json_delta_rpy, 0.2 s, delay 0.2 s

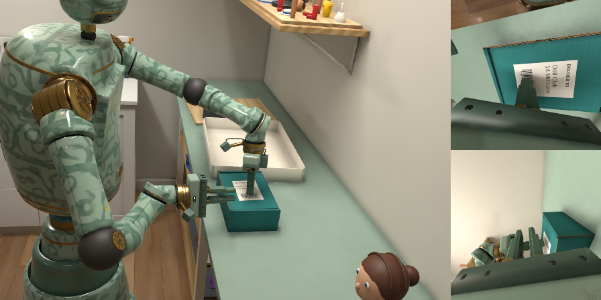R 473 -125 140, 98 20 -1, 3 -17 -98, 13. L 543 -23 94, 2 -21 -98, 23 95 -20, 0. Base. Camera 346 -1153 784, 9 89 -44, 99 -5 10

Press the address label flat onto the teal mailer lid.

{}
